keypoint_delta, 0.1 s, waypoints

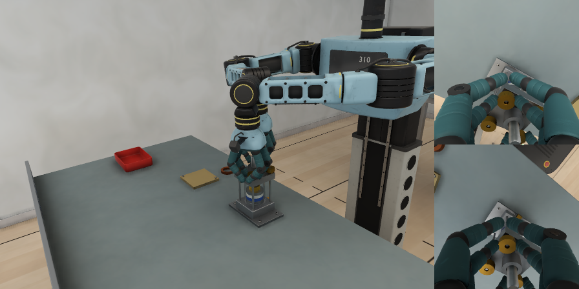R 93 385 857, 0 100 0, 93 0 -38, 2, tips 19 -10 128, 19 8 127, -19 18 131, -19 -17 130. L 59 386 740, 1 100 0, -88 1 47, 2, tips 19 11 128, 19 -7 127, -19 -18 131, -19 17 130. Base. Camera 530, -2 37 93, 100 6 0

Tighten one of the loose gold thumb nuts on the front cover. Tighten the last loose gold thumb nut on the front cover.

R508500493511499506489499493t500499500i500501500m500489496r500510496 L493500508507499513489499485t500501500i500498500m500512496r500490497 B500500500
